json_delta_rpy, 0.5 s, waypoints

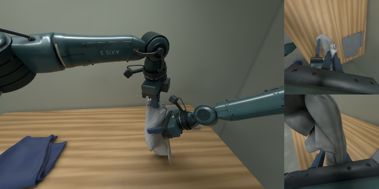R 459 -80 1016, 40 73 -55, 87 -48 -1, 44. L 462 -87 1131, 23 -13 -96, 84 -48 26, 8. Base. Head -5 28. Camera 120 -7 1351, 88 -7 -46, -8 -100 0

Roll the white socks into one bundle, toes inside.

{"right": {"position": {"x": -0.1, "y": 0.0, "z": 0.1}, "grip": 0.16}, "left": {"position": {"x": 1.3, "y": 3.0, "z": 1.8}, "rotation": {"roll": 0.0, "pitch": 0.1, "yaw": 0.1}, "grip": 0.05}, "base": {"forward": 0.0, "left": 0.1, "turn_left": 0.0}}
